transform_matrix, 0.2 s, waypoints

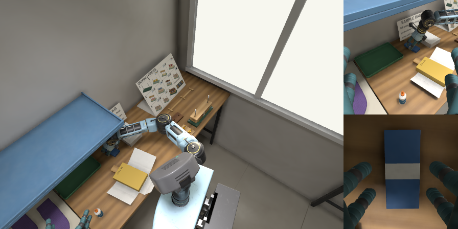R 623 -204 47, 33 -4 -94, -11 -99 0, 66, tips 19 -41 131, 19 41 131, -19 41 131, -19 -41 131. L 394 238 403, 58 -75 -32, -79 -61 -1, 112, tips 19 66 131, 19 -66 131, -19 -66 131, -19 66 131. Base. Camera -26 231 1231, 26 -56 -78, -91 -41 -1
right matrix: 0.935 -0.115 0.334 0.623 -0.108 -0.993 -0.039 -0.204 0.337 0.000 -0.942 0.047; gripper: 0.066; thumb: 0.019 -0.041 0.131; index: 0.019 0.041 0.131; middle: -0.019 0.041 0.131; ring: -0.019 -0.041 0.131
left matrix: 0.188 -0.794 0.577 0.394 -0.265 -0.607 -0.749 0.238 0.946 -0.012 -0.324 0.403; gripper: 0.112; thumb: 0.019 0.066 0.131; index: 0.019 -0.066 0.131; middle: -0.019 -0.066 0.131; ring: -0.019 0.066 0.131
base: 0.000 0.000 0.000

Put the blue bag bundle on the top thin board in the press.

right matrix: 0.967 -0.114 0.229 0.627 -0.111 -0.993 -0.030 -0.206 0.231 0.003 -0.973 0.035
left matrix: 0.188 -0.794 0.577 0.394 -0.265 -0.607 -0.749 0.238 0.946 -0.013 -0.325 0.403
